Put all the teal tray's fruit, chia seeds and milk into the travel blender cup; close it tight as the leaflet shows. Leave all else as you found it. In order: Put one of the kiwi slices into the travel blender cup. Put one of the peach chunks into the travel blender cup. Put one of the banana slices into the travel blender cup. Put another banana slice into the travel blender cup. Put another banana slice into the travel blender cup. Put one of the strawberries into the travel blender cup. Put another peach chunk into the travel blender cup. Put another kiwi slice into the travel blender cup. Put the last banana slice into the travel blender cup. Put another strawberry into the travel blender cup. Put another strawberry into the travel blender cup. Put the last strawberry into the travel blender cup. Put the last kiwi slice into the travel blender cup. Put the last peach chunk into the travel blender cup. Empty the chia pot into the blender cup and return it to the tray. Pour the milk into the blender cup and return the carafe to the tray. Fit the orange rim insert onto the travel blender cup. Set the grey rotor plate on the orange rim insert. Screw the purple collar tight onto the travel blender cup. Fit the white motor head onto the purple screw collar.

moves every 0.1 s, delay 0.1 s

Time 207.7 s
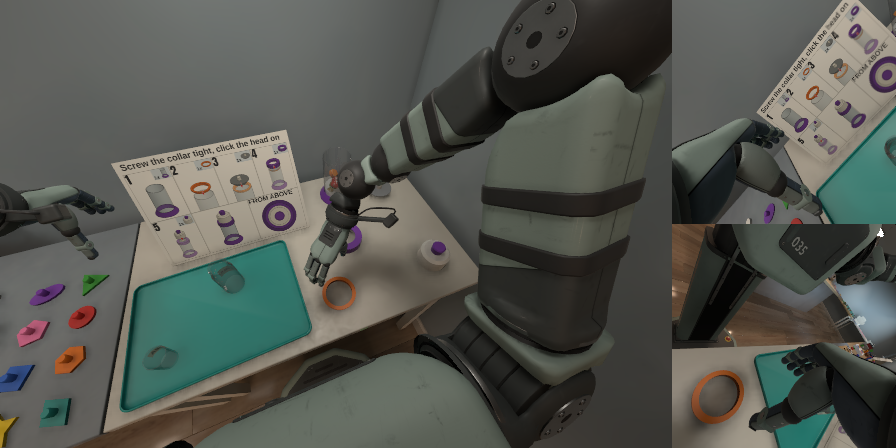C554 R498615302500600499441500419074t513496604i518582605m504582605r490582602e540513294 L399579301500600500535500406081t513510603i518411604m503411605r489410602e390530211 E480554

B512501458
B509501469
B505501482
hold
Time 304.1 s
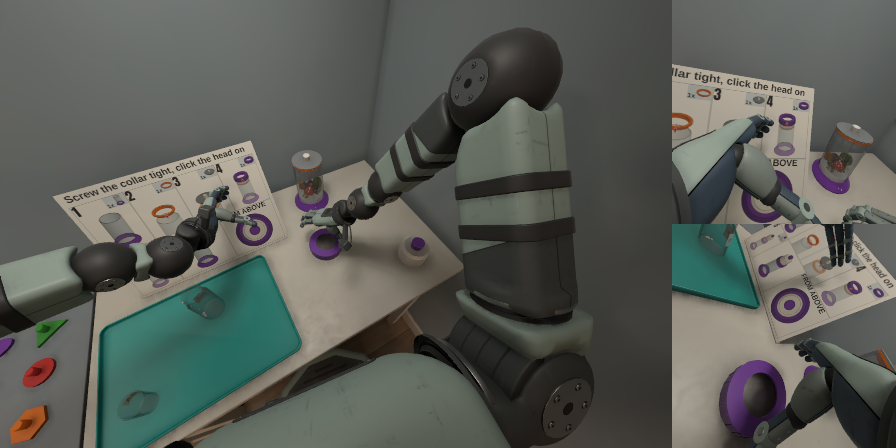C554 R492637337500600500411500545081t513469589i518610590m504611591r489611588e542526309 L444604336565550557566500425081t513531589i518390589m503390591r489389588e384553244 E480554

R501529500500499501500t500504504m500495504r500495504
R501524500t500504503i500497503m500496504r500495504
R502514499t500502502i500496503m500496503
Rt500502502
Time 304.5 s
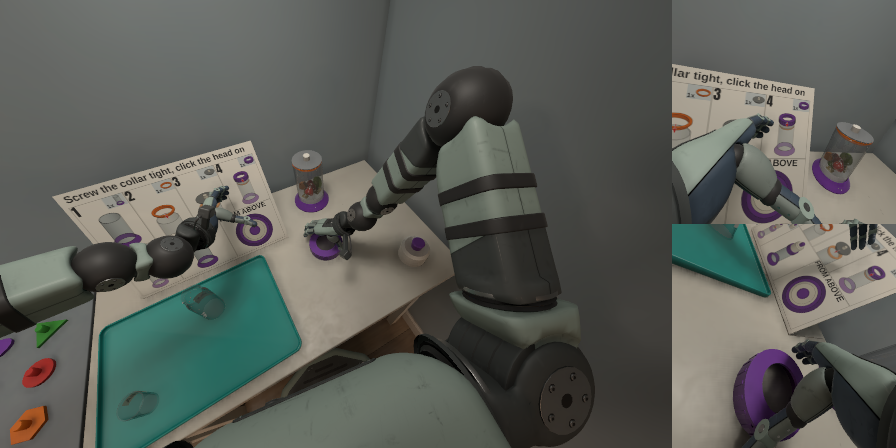C554 R493649337500600500410500544081t513473593i517605594m504605595r490605593e540536315 L444604336565550557566500425081t513531589i518390589m503390591r489389588e384553244 E480554

Rt500502502r500499501
Rt500504503i500497502m500498502r500498502
Rt500507504i500495504m500495504r500494504
Rt500509505i500492506m500491506r500491506
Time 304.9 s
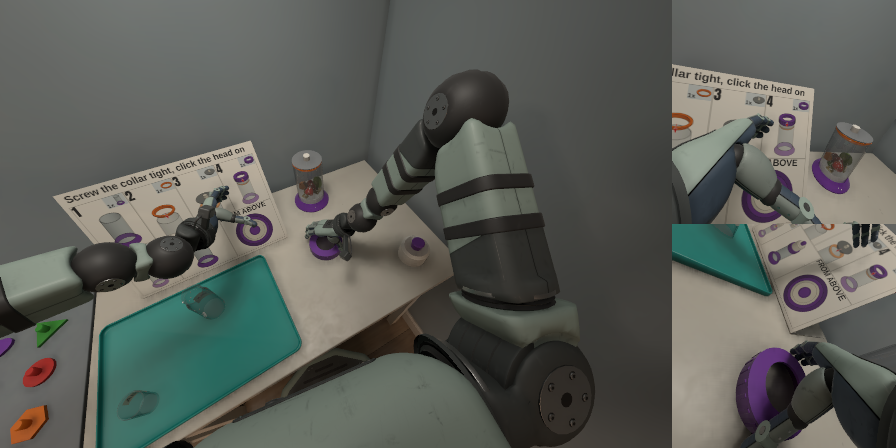C554 R493649337500600500410500544081t513476596i517601596m504602598r490603595e540537316 L444604336565550557566500425081t513531589i518390589m503390591r489389588e384553244 E480554

Rt500510506i500490507m500489507r500489506
Ri500488506m500488505r500489505 L501499499
Rt500502501i500496501m500500499r500495503
Rt500505501i500494502m500500499
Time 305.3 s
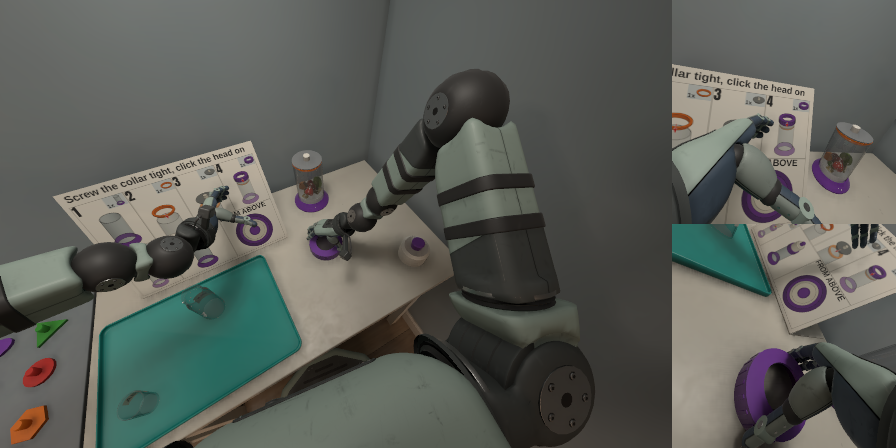C554 R492649337499600500410499544081t513481600i518594602m503593604r490591601e540537316 L445604336565550557566500425081t513531589i518390589m503390591r489389588e384553244 E480554

Rt500515504i500492502m500499499
Rt500517505i500490503m500495501r500497501
Ri499487504m500490503r500496501
Rt499518504i499485505r500495501
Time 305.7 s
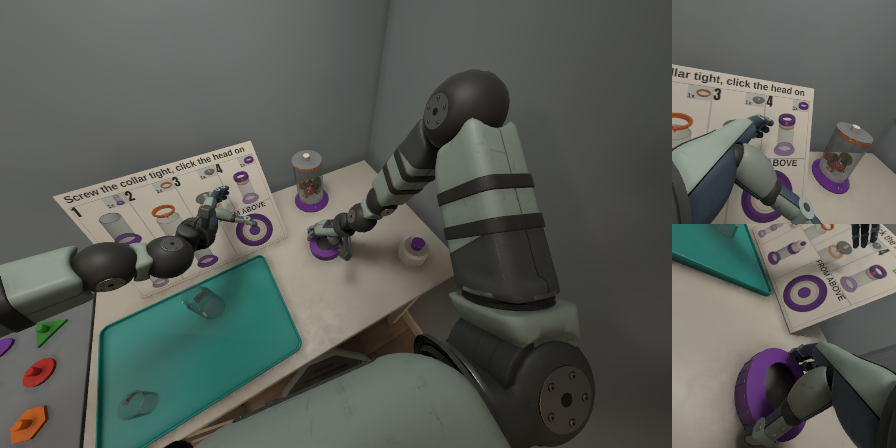C554 R493649337499600500410499544081t513485601i518593602m503594603r489591602e540537316 L445604336565550557566500425081t513531589i518390589m503390591r489389588e384553244 E480554

hold
Rr501497501
hold
hold
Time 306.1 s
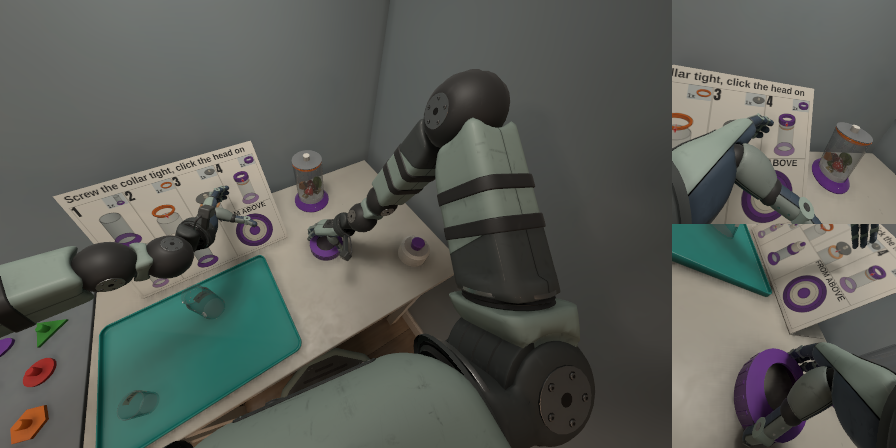C554 R493649337499600500410499544081t513485601i518593602m503593604r489591602e540537316 L444603336565550557566500425081t513531589i518390589m503390591r489389588e384553244 E480554

hold
hold
hold
hold
